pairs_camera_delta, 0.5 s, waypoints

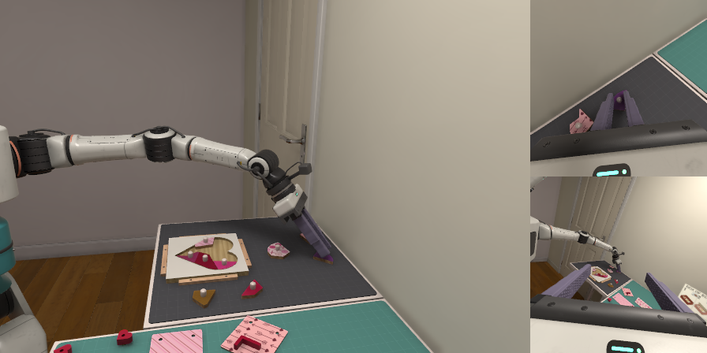R -471 3 348, 73 -10 68, 68 -5 -73, 128. L 147 179 850, 58 81 6, -26 26 -93, 24. Base. Camera 435, 3 -96 -28

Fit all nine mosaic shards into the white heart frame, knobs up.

R: position x=-1 y=+0 z=+0 | L: rotation rx=+0.2 ry=-0.6 rz=+0.3 grip=-24 | base forward=+0 left=+0 turn_left=+0.0
